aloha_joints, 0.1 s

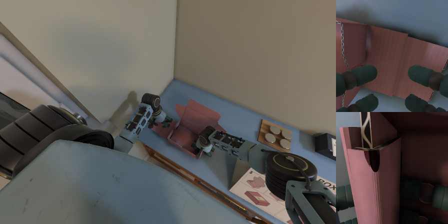R joints 57 1 -119 54 71 -55 -17, 399 -39 -7, 0 -11 -99, 5 99 -11, 4, tips 19 -7 106, 19 12 105, -19 12 105, -19 -7 105. L joints -5 4 5 99 17 -93 -86, 387 238 84, 3 -21 -98, -13 97 -21, 29, tips 19 23 109, 19 -22 109, -19 -22 109, -19 22 109. Torso joints 912. Base. Head 30 58. Camera 111 37 778, 46 26 -85, 50 -87 0
[-0.082, 0.069, 0.088, 1.721, 0.290, -1.629, -1.503, 0.26, 0.019, 0.023, 0.109, 0.019, -0.022, 0.109, -0.019, -0.022, 0.109, -0.019, 0.022, 0.109, 0.987, 0.011, -2.081, 0.946, 1.246, -0.954, -0.290, 0.03, 0.019, -0.007, 0.106, 0.019, 0.012, 0.105, -0.019, 0.012, 0.105, -0.019, -0.007, 0.105, 0.912, 0.000, 0.000, 0.000, 0.525, 1.014]

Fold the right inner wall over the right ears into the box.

[-0.078, 0.067, 0.084, 1.668, 0.286, -1.581, -1.513, 0.26, 0.019, 0.023, 0.109, 0.019, -0.022, 0.109, -0.019, -0.023, 0.109, -0.019, 0.022, 0.109, 1.011, 0.074, -2.107, 0.939, 1.284, -0.903, -0.481, 0.00, 0.019, -0.002, 0.102, 0.019, 0.003, 0.098, -0.019, 0.004, 0.099, -0.019, 0.002, 0.098, 0.912, 0.000, 0.000, 0.000, 0.525, 1.014]
